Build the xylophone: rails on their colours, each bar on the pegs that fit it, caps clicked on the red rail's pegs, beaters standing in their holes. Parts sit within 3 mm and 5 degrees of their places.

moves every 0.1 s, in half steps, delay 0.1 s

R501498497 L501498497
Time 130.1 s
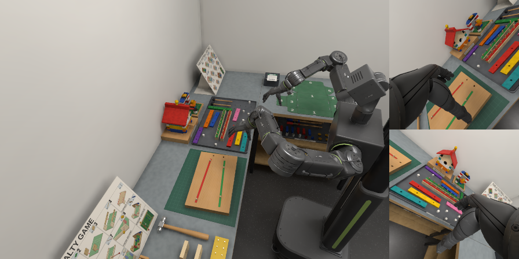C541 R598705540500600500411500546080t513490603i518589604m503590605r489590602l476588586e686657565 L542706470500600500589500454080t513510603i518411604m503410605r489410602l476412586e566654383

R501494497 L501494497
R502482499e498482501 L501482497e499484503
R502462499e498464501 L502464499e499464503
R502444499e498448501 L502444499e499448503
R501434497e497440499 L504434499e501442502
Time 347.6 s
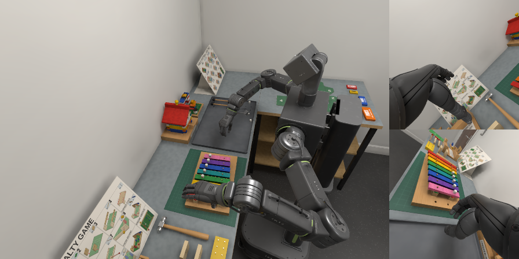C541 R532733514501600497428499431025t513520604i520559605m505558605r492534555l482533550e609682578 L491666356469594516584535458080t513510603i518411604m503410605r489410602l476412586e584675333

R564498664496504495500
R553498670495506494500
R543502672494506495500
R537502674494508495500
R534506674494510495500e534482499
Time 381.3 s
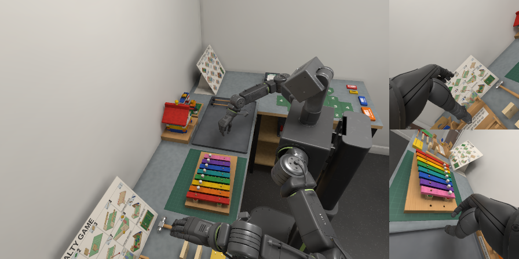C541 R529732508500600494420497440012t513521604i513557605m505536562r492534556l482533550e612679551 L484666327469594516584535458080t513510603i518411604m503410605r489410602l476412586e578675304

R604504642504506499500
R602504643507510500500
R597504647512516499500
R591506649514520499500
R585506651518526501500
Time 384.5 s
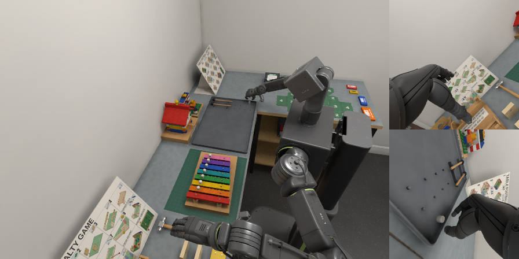C541 R584755627515585550404500528014t513521604i513558605m505537562r492534556l482533550e636677548 L485666327469594515584535458080t513510603i518411604m503410605r489410602l476412586e578675304

hold
hold
R500512497
R499524496
R498534497
R499534498
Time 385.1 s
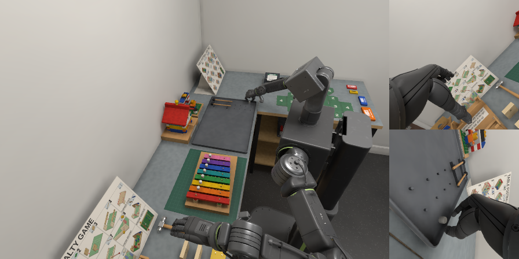C541 R584757626515585550404500528014t513521604i513558605m505537562r492534556l482533550e635678548 L485666327469594515584535458080t513510603i518411604m503410605r489410602l476412586e578675304

R500524500
R502512499
hold
hold
hold
Rt500503500i500498500
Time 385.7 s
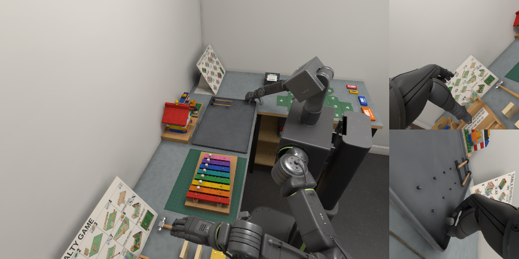C541 R584761626515585550404500528014t513521604i513558605m505537562r492534556l482533550e633681548 L485666327469594515584535458080t513510603i518411604m503410605r489410602l476412586e578675304

Rt500506500i500495500
hold
Rt500505500i500495500
Rt500504500i501495500
Rt500504500i501495500
Rt500501499i500498499
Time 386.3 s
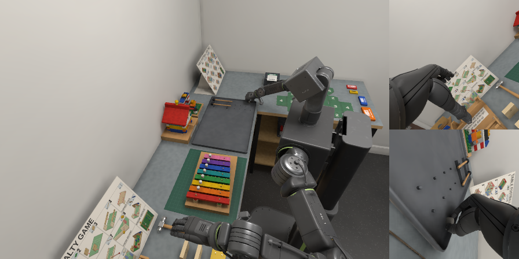C541 R584761626515585550404500527005t513527605i513553606m505537562r492534556l482533550e633681548 L485666327469594515584535458080t513510603i518411604m503410605r489410602l476412586e578675304

Rt500506498i500494498m500500499r500500499l500500499
Rt501510496i501490496m500500497r500500497l501500498
Rt501511497
Rm500500497l501500498
Rm500500497r500500498l500500498
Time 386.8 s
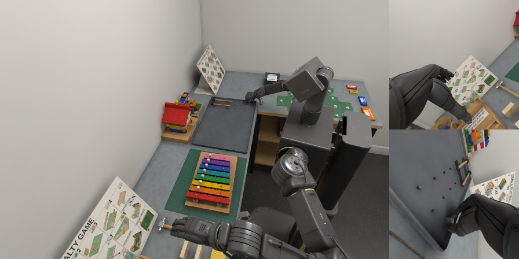C541 R584761626515585550404500528003t513528604i513551605m505537560r492534553l483533549e633681548 L485666327469594515584535458080t513510603i518411604m503410605r489410602l476412586e578675304

Rr500500498l500500498
Rm500500497r500500498l500500498
hold
Rm500500497r500500498l500500498
hold
R500486500
R500462500m500501498r500501498l500501498
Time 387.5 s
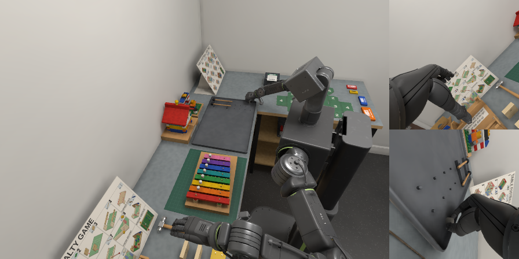C541 R584761626515585550404500527003t513528604i513551605m505537555r492533550l482533545e633681548 L485666327469594515584535458080t513510603i518411604m503410605r489410602l476412586e578675304

R500434497
R499410491
R489400475
R477400458r499501499l500501500
R456416430
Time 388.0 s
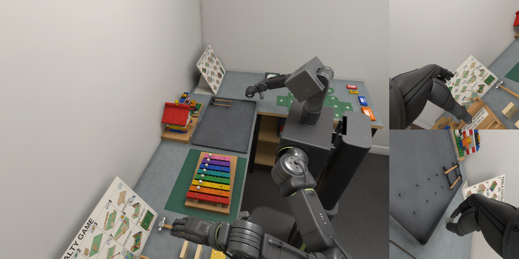C541 R582744623514585550404500527004t513528604i513551605m506538553r492534548l482534543e641672547 L485666327469594515584535458080t513510603i518411604m503410605r489410602l476412586e578675304

R437440400
R420462377
R412478366
R407488360501498502500
R406492358
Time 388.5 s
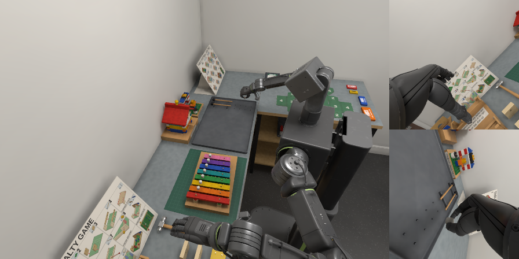C541 R566736599515585551404500527004t513528604i513551605m506538553r491535547l482535543e645668546 L485666327469594515584535458080t513510603i518411604m503410605r489410602l476412586e578675304

R408494357
R409494359
R409494359e428526520
R410496357
R410494360500498500500
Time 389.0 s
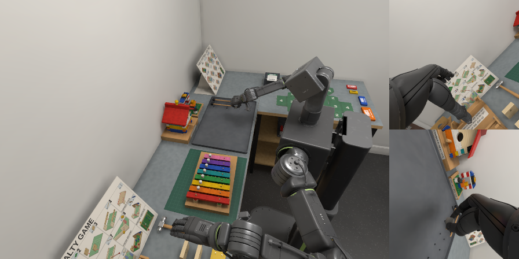C541 R546735570514585551404500527004t513528604i513551605m506538553r491535547l482535543e634673549 L485666327469594515584535458080t513510603i518411604m503410605r489410602l476412586e578675304

R412494359500494500500
R412494359500490500500e385534505
R413494358500482500500
R415494357500472500500
R418496354500462500500
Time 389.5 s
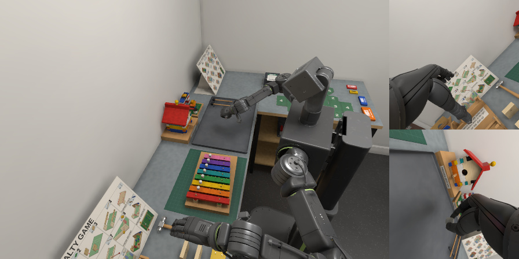C541 R527734540510585552402500518004t513528604i513551605m506538553r491535547l482535543e610681550 L484666327469594515584535458080t513510603i518411604m503410605r489410602l476412586e578675304

R421496355498452501500e400520479
R424496355498442501500
R427496356498432501500
R431498355499428498500
R435498354500426500500
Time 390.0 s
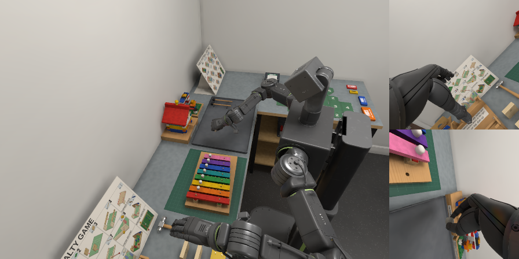C541 R511733513491585552402500482004t513528604i513551605m506538553r491535547l482535543e594684546 L484666327469594515584535458080t513510603i518411604m503410605r489410602l476412586e578675304

R439500352498428501500e417502461
R443500348498432501500
R451502345498436501500
R457502343498442501500
R463504341497448500500e412504431
